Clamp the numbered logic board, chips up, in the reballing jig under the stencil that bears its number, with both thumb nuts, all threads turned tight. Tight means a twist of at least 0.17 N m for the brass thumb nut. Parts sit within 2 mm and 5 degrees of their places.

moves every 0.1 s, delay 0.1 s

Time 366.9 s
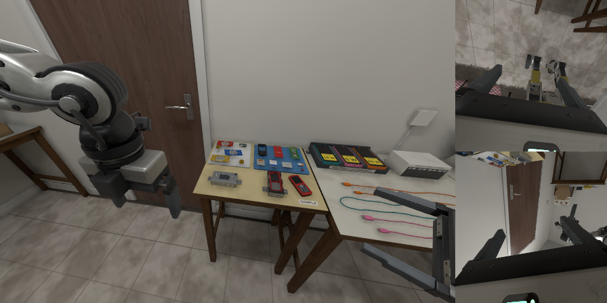C535 R564563291425509565439529426111e607573184 L461566296500600500598500481110e395490274 E511535

hold
B502500504
B509500513
B517500526
B525501538
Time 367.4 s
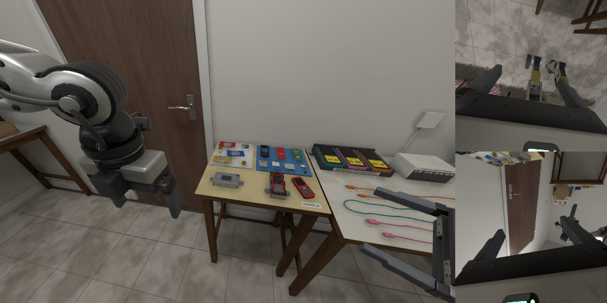C535 R564563292424508565440529425111e607573185 L460566296500600501598500482110e395490275 E511535

B533502549
R499500501 L499500500 B539502559
B543502566
B546503571
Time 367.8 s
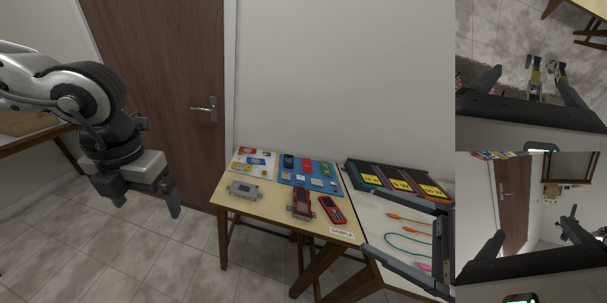C536 R564566296423509564441529425111e607576184 L460569298500600500598500483110e396493276 E511535

B548504574
R499500501 B548504575
B547503573
B545502568
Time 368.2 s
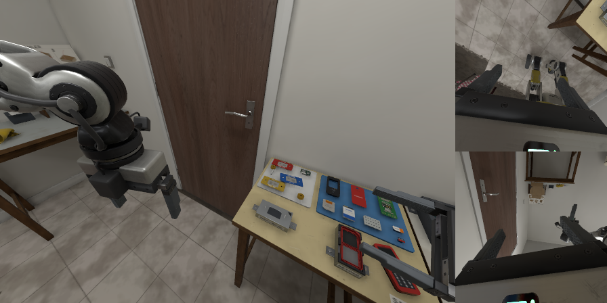C536 R564565295422509563442529424111e609575184 L460568296500600500599500484110e396492273 E511535

B540502562
B535502554
B528502544
B521501532
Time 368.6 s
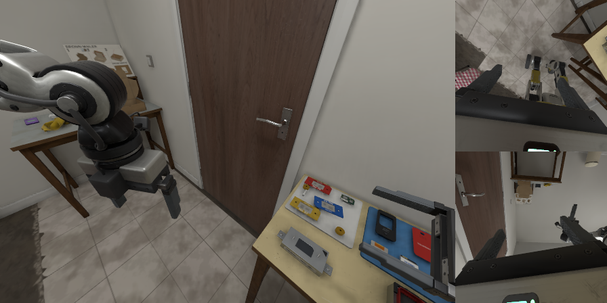C535 R564561296424509564440529425111e608570186 L460563299500600500598500482110e396488277 E511535

R501500498 B512500519
hold
L501500499
hold
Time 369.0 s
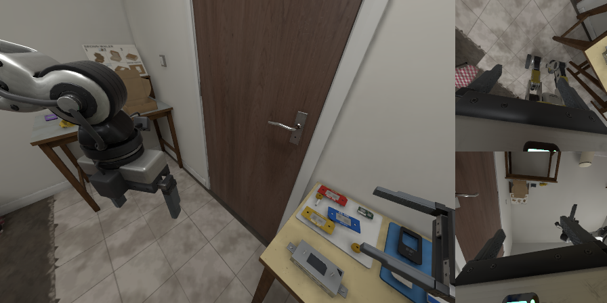C535 R564559289425509565439529426111e606568182 L460561294500600500598500480110e394486272 E511535

hold
hold
hold
E497501
E479508
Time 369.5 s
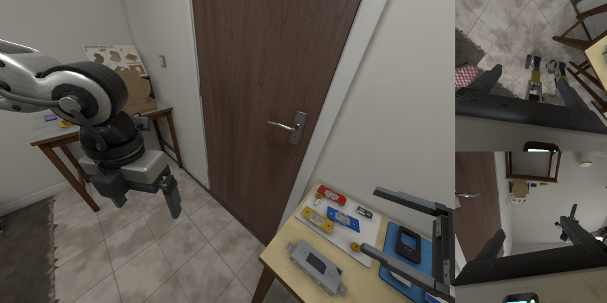C535 R568564291425509566438529427111e609573184 L464566297500600500598500480110e398490277 E511535

E449520
E416532
E392542
E383545
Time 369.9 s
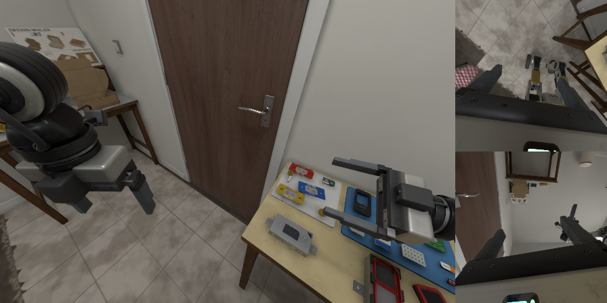C540 R554563300415509551453529417111e614573202 L451566287500600500600500498110e390490255 E498540

E392541
E419531
hold
hold
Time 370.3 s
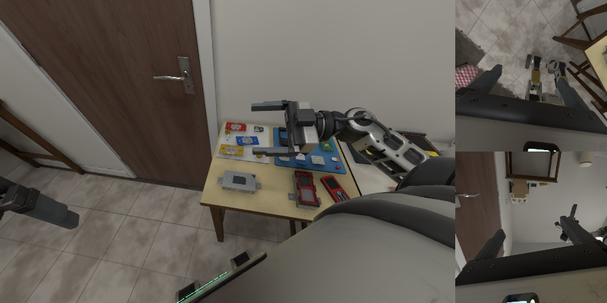C549 R513555317401509508495529404111e611564256 L427557259500600500590500543110e387482203 E472550

hold
hold
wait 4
R499498501500500501500
R496495502499501503500
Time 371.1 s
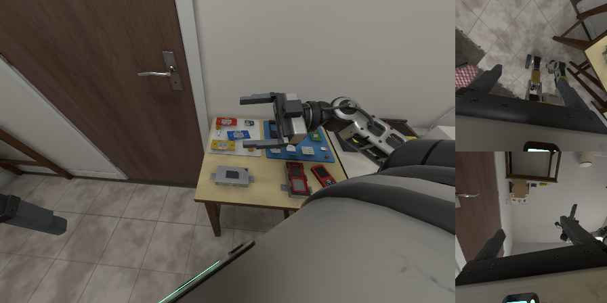C551 R503562322400509501501529404111e604572268 L421565258500600500587500549110e384489200 E470551

R492492504498502505500
R489489505497502507500e497503508
R487485507496503509500e496503511
R485482509495504511500e494505513
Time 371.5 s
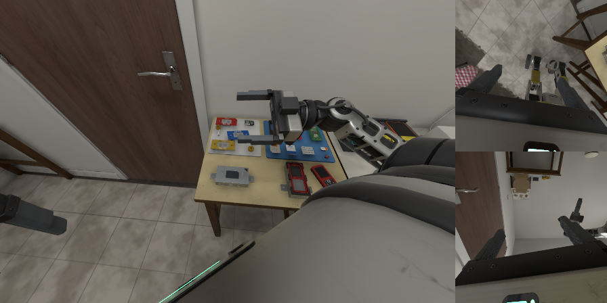C551 R500559323400501503497526403111e603573270 L421565258500600500587500549110e384489200 E470551

R483480510493504512500e493507515
R482479511491505512500e492506517
R482479513490506513500e491506518
R481481515488506513500e489505520
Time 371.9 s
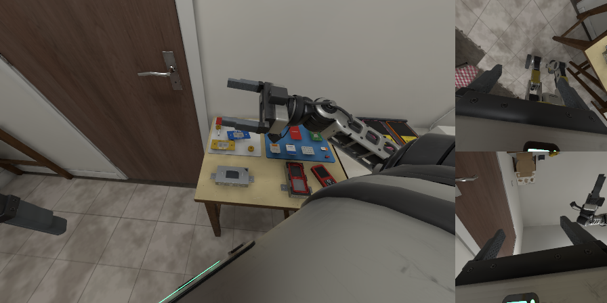C551 R493550328402485510487515402111e600575277 L421565258500600500587500549110e384489199 E470551

R480483516486506511500e488504522
R480487517485507509500e488502523
R480492517484507508500e489500525
R480499517482508505500
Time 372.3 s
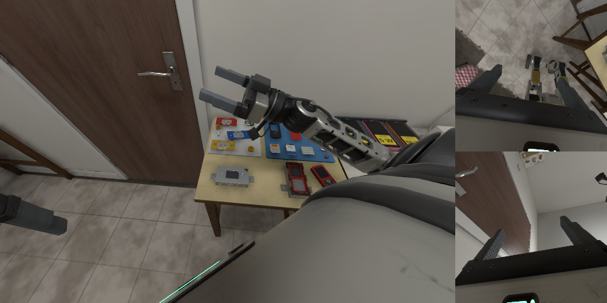C551 R484543335407471524477492403111e595577287 L421565258500600500587500549110e384489200 E470551

R481507518481509502500
R482513516481509499500
R483520515481509496500
R486527513481510492500
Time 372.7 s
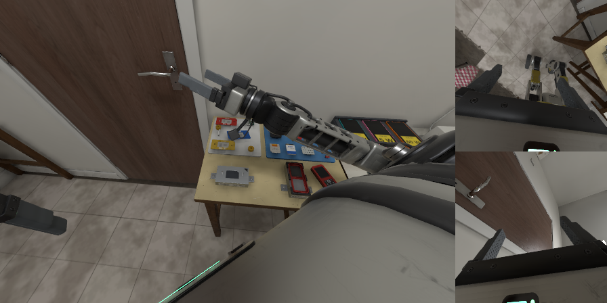C551 R475545342413477543466464413111e590576298 L421565258500600500587500549110e384489200 E470551

R490533512482510489500e491484525
R496537510484511487500e492482523
R503541509485512484500e493483520
R509542507486513482500e493483519
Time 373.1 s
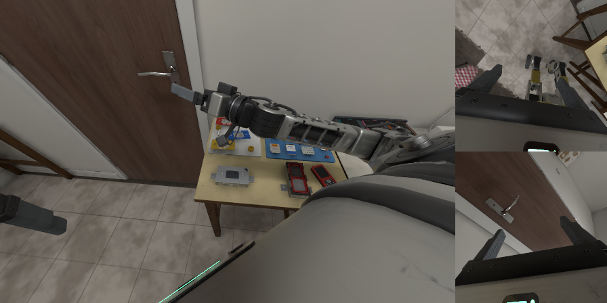C551 R471559348420503560447449432111e586570308 L421565258500600500587500549110e384489200 E470551

R516541506488513481500e494482517
R522539506490513481500e496482514
R527536505491513480500e496483512
R531532504492513480500e496484511
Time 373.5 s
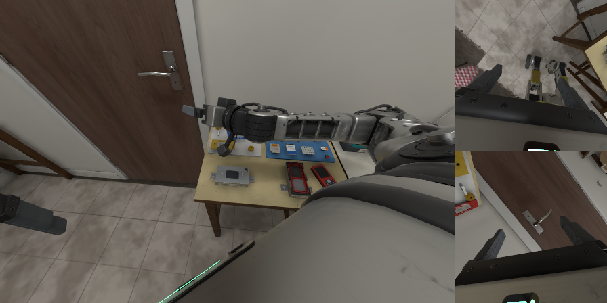C551 R478577350438535570423457454111e583563315 L421564258500600500587500549110e384489200 E470551

R533527503494512481500e497485509
R534522502496512482500e498486508
R533517501497511484500e498488506
R530513501497509486500e499490504
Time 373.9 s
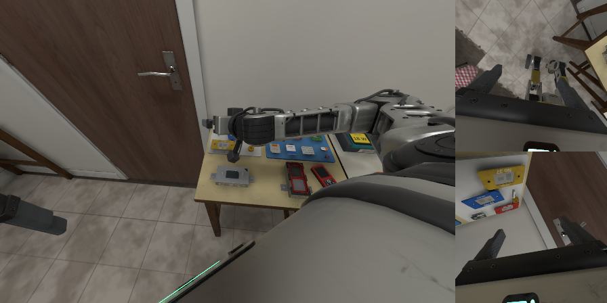C551 R492589352466556575406478474111e582556319 L421564258500600500587500549110e384489200 E470551

R526510501497508488500e499491504
R522507500498507490500e499491504
R517504500499505492500
R511502500500503495500
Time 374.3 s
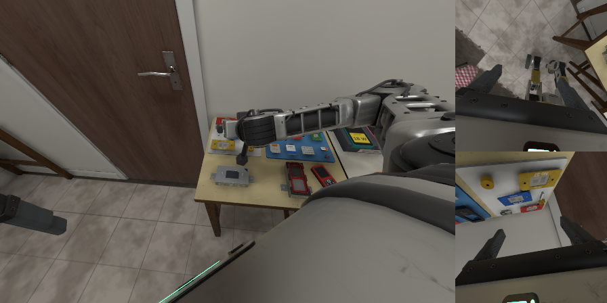C551 R504594352486563576401495486111e582551321 L421564258500600500587500549110e384489200 E470551

R505502500500502498500
R502501500
hold
hold
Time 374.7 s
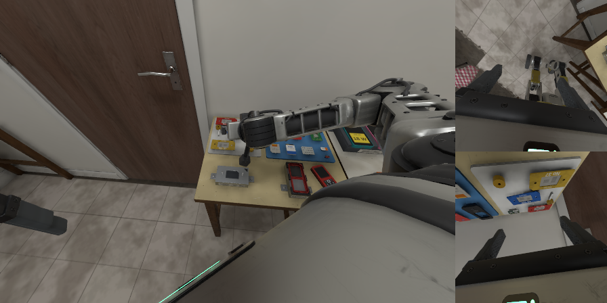C551 R507595352492564576401500489111e582551321 L421565258500600500587500549110e384489200 E470551

R501503505495509510460
R504505511490519520460
R506507515487527526460
R506508516485531529478
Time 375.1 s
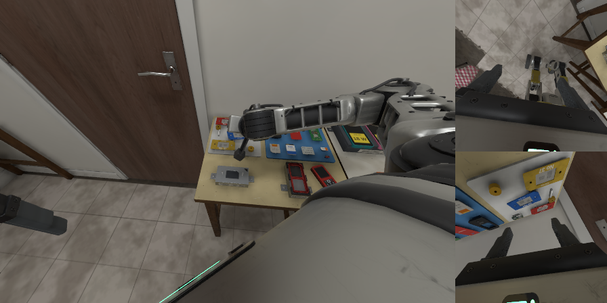C551 R508596355493570571403480510069e584551320 L421565258500600500587500549110e384489200 E470551

R507508516485534529500
R507508517485536527500
R506508517485537526500e499498501
R506508516485538524500
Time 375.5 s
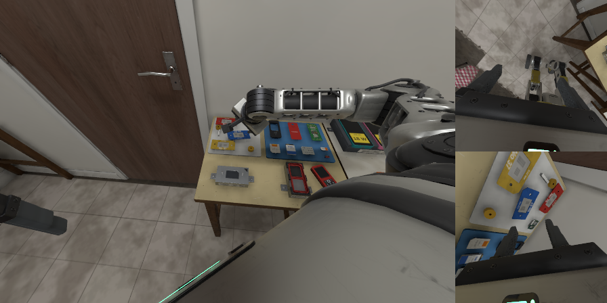C551 R511600362494582557438452562056e585551319 L421565258500600500587500549110e384489200 E470551

R507507517486540522500
R507508516486541521500
R507508516486541519500
R506508516486542516500
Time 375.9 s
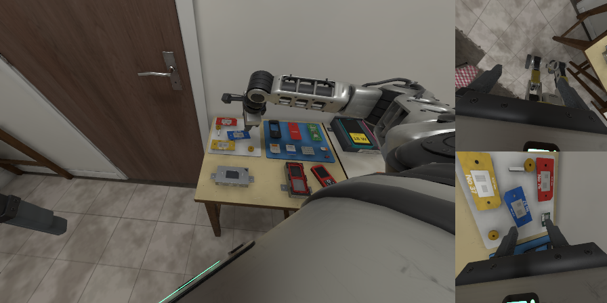C551 R514603369496591542504459591056e584552320 L421565258500600500587500549110e384489200 E470551

R507507516486543514500
R507507516487544513500
R507507516488545510500
R506507516488545508500
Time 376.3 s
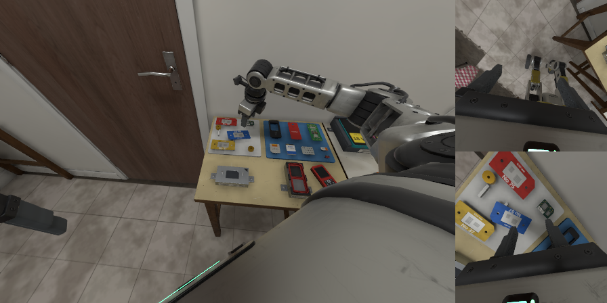C551 R518607376497597524567484572056e579556322 L421565258500600500587500549110e384489200 E470551

R506506517488545506500e479504509
R507507516488545504500e478501510
R506510514489541502500
R505513512492534501500
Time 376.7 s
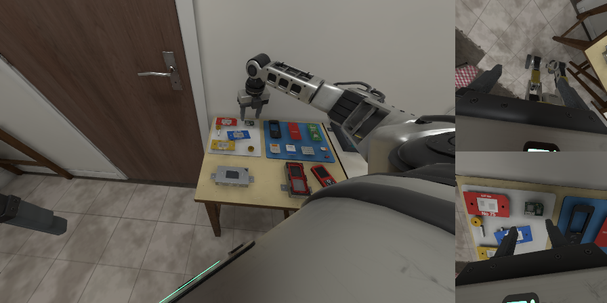C551 R520610383500600506599500514056e570558326 L421565258500600500587500549110e384489200 E470551

R503514507496520500500
R501514502
R500509500500500500500
R500503500
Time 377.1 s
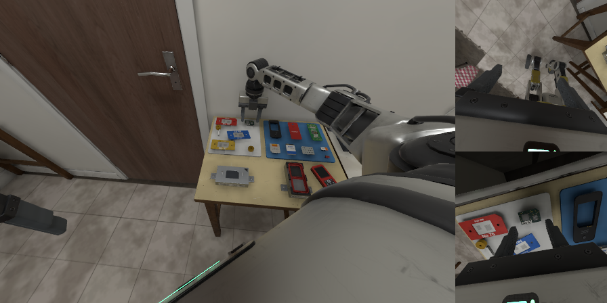C551 R521616386500600500599500489056e563560327 L421565258500600500587500549110e384489200 E470551

hold
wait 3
R501500500
hold
hold
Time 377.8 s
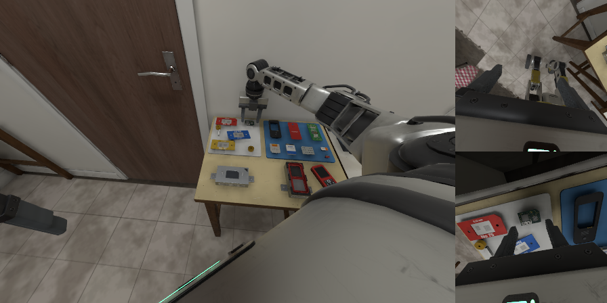C551 R522616386500600500599500489056e563560327 L421565258500600500587500549110e384489200 E470551

hold
R500506499
R499512499
R499513500
R500509500
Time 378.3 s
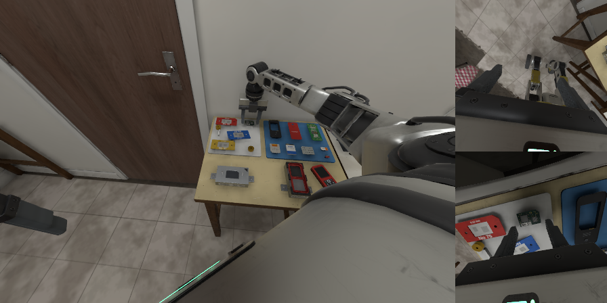C551 R521619386500600500599500489056e563561327 L421565258500600500587500549110e384489200 E470551

R500505500
R500502500
hold
hold
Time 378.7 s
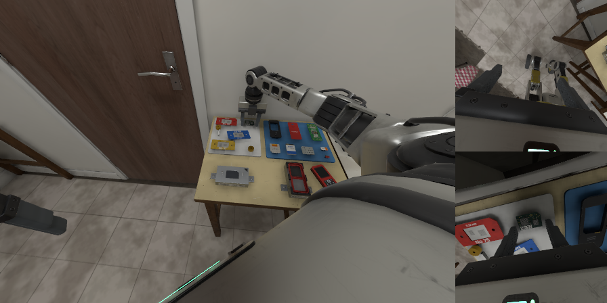C551 R521622386500600500599500489056e562562327 L421565258500600500587500549110e384489200 E470551

R500500500500500500482
hold
hold
hold
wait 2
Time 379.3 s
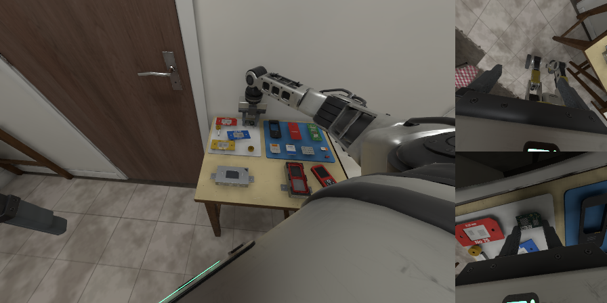C551 R521621386500600500599500489044e563562327 L421565258500600500587500549110e384489200 E470551

hold
R500499500500500500493
R500500500500500500504
R500500500
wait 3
R500491500500500500492
R500481498
R497475488
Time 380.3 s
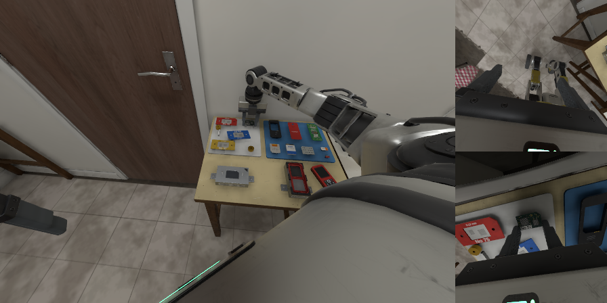C551 R521620386500600500599500489044e563562327 L421565258500600500587500549110e384489199 E470551

R492476475
R488485461
R486495452
R485500448
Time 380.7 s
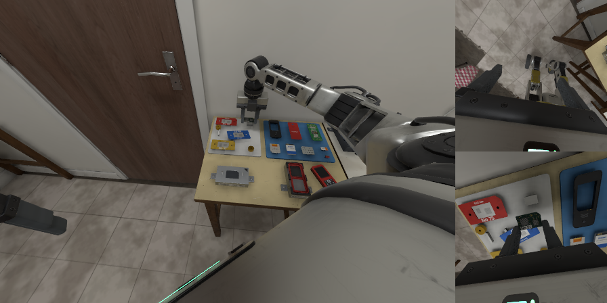C551 R518611375500600501599500489044e569560325 L421565258500600500587500549110e384489200 E470551

R484501448
R484502448
R484502448e505504495
R484501448499501500500
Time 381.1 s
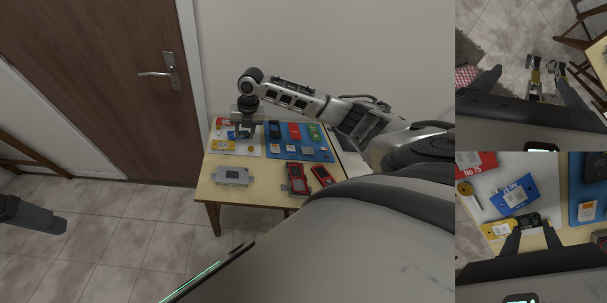C551 R511611353500600501599500489044e575563321 L421565258500600500587500549110e384489200 E470551

R484501448
R483502447
R484502449499500501500
R487505456
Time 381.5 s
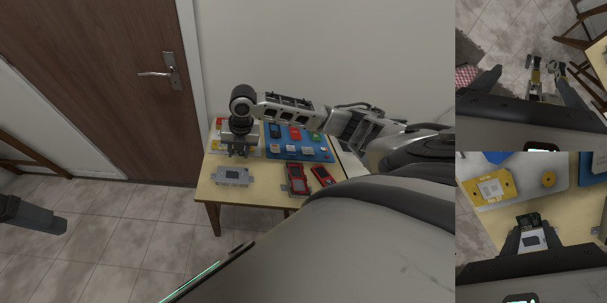C551 R504611330500600500599500489044e574567319 L421565258500600500587500549110e384489200 E470551

R489509465499500500500
R493513481
R498513494
R500508500
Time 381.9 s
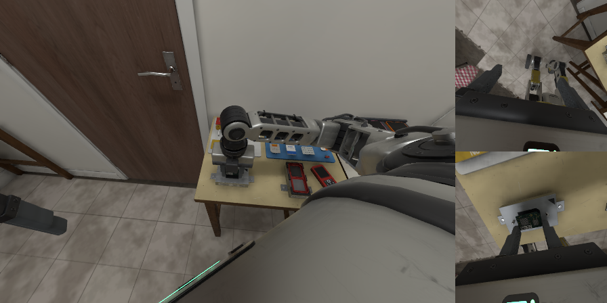C551 R499615315500600500599500488044e570573318 L421565258500600500587500549110e384489200 E470551

R501503501
hold
R500500500
hold
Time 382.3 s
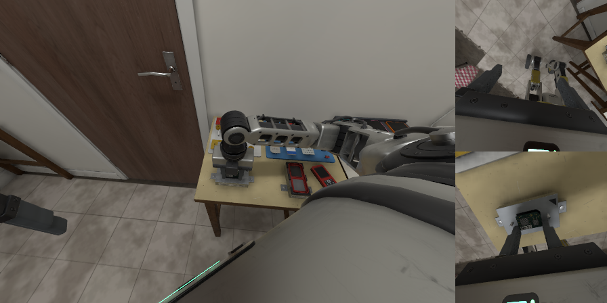C551 R499617315500600499599500488044e570573317 L421565258500600500587500549110e384489200 E470551

R500501500
R500503501
R501504501
R501505500
hold
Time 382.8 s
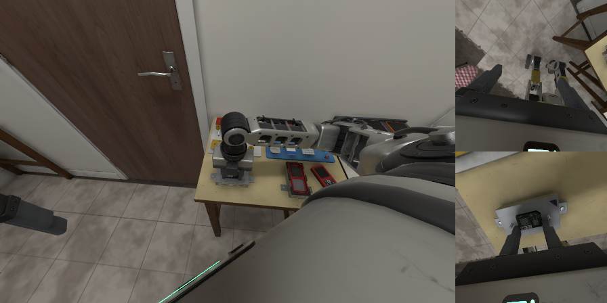C551 R499618315500600499599500488044e570573317 L421565258500600500587500549110e384489200 E470551

hold
hold
R499500500499500501510
R499500500499500501505
R500501500500500500500
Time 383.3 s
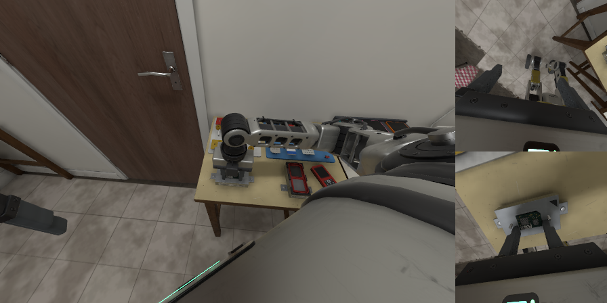C551 R499619315499600499599501488054e571574316 L421565258500600500587500549110e384489200 E470551

hold
hold
hold
R500497500
R500490500
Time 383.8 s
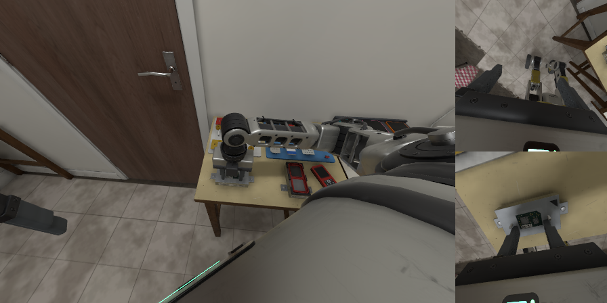C551 R499619315499600499599500488049e571574317 L421565258500600500587500549110e384489200 E470551

R500485500
R500485500
R500489501
R500495500
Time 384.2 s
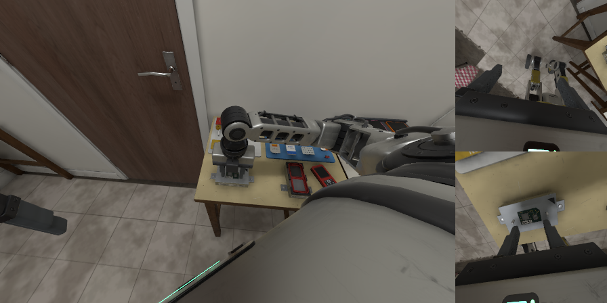C551 R499613315499600499599501489049e570572318 L421565258500600500587500549110e384489200 E470551

hold
hold
R502500512500508501514
R504500526500517501500
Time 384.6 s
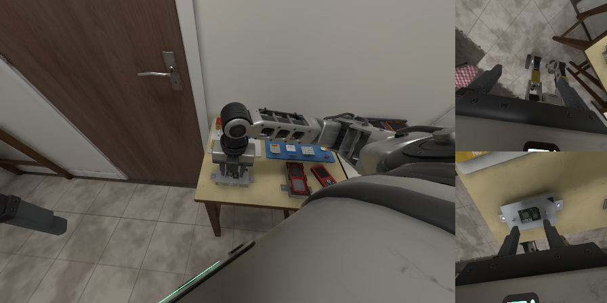C551 R499612315499600499599501488049e570572318 L421565258500600500587500549110e384489200 E470551

R506500537500525502500
R507500545500530502500
R507499549499533502500e505493502
R507499549499533503500e502494503
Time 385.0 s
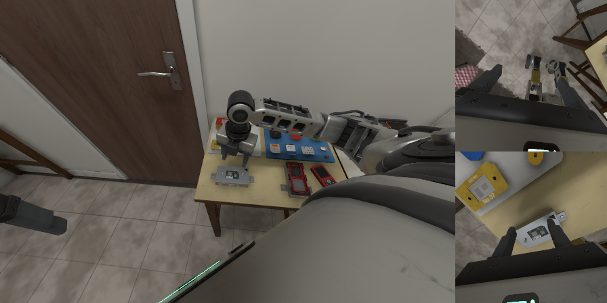C551 R502612330497600500589503455063e573570318 L421565258500600500587500549110e384489200 E470551

R507499549499533503500e499496503
R508499549499533502500
R507499549499533502500
R506500547499532503500
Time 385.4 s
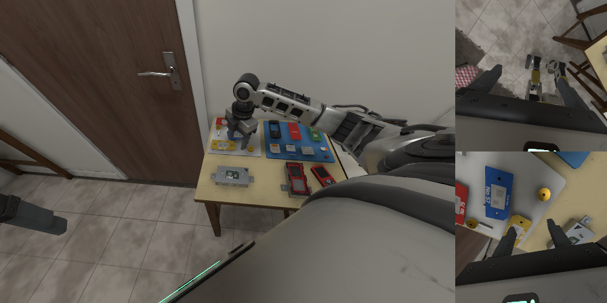C551 R505612352493600500555504417063e572568319 L421565258500600500587500549110e384489200 E470551

R505505538499526502500
R504511527499518501500
R502513515500510501500
R500512504
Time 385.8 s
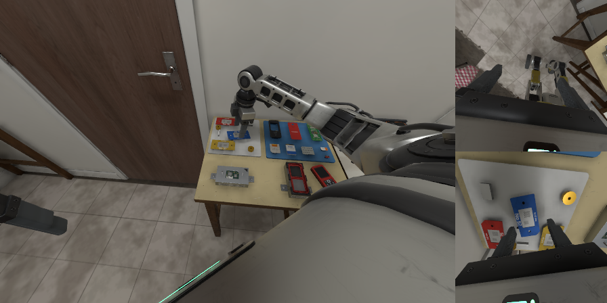C551 R508614369490599500518502402063e567569321 L421565258500600500587500549110e384489200 E470551

R500508500
hold
hold
hold
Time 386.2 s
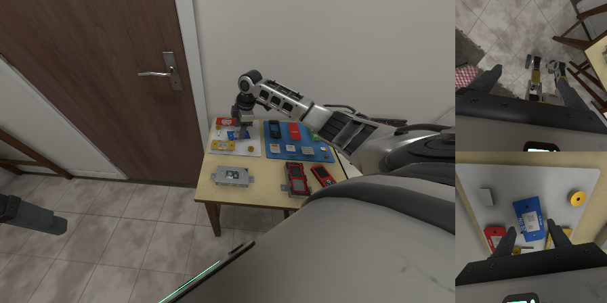C551 R508618370489599501516503401063e567570321 L421565258500600500587500549110e384489200 E470551

R500506499
R500511499500499500500
R500512500
R500509500
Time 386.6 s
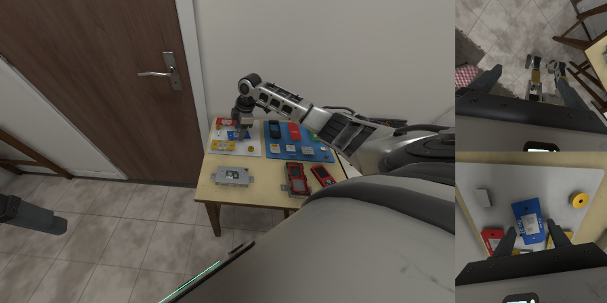C551 R508620370489599501516503401063e567571320 L421565258500600500587500549110e384489200 E470551

R499505500
hold
R500500500
hold
R500500500500500500481
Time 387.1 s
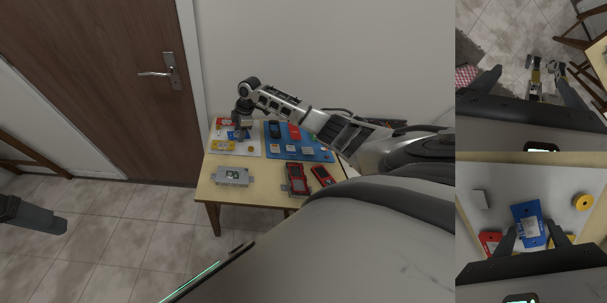C551 R508622370489599501516503401063e566571320 L421565258500600500587500549110e384489200 E470551

hold
hold
hold
R500500500500500500493
R500500500500500500504
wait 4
R500490500500500500492
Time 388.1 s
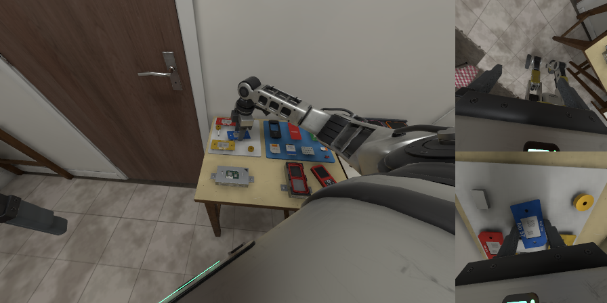C551 R508622370489599501516503401050e566571320 L421565258500600500587500549110e384489200 E470551

R500480499500498500500
R499473492501487500500
R498472483503473499500
R496481475504461498500
